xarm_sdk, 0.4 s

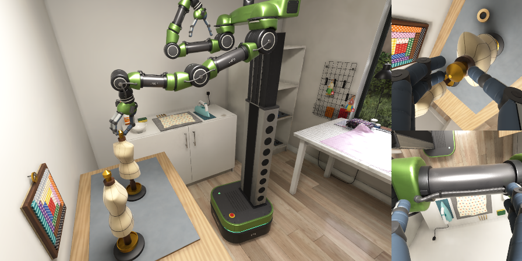R 252 -230 1625, 0 0 -100, 100 0 0, 126, tips 0 -75 146, 12 74 147, -12 74 147. L 826 278 1227, 43 17 -89, -74 -50 -45, 30, tips 0 24 145, 12 -23 146, -12 -23 146. Base. Camera 707 1148 1599, -24 -87 -43, -96 29 -5
right.set_servo_cartesian([252.4, -229.6, 1625.4, -179.9, 0.1, 90.0])
right.set_gripper_position(850)
right.move_thumb(0.0, -74.9, 145.6)
right.move_index(11.5, 73.7, 146.7)
right.move_middle(-11.5, 73.7, 146.7)
left.set_servo_cartesian([826.2, 278.2, 1227.2, -152.9, -5.5, -58.4])
left.set_gripper_position(205)
left.move_thumb(0.0, 24.3, 145.2)
left.move_index(11.5, -23.2, 146.5)
left.move_middle(-11.5, -23.4, 146.5)
base.move(0.0, 0.0, 0.0)

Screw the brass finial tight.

right.set_servo_cartesian([252.4, -229.4, 1625.4, -179.9, 0.1, 90.0])
left.set_servo_cartesian([827.1, 277.4, 1228.1, -164.3, -12.0, 5.7])
left.set_gripper_position(209)
left.move_thumb(0.0, 24.2, 145.3)
left.move_index(11.5, -22.6, 146.1)
left.move_middle(-11.5, -22.8, 146.1)
base.move(-0.1, 0.0, 0.0)
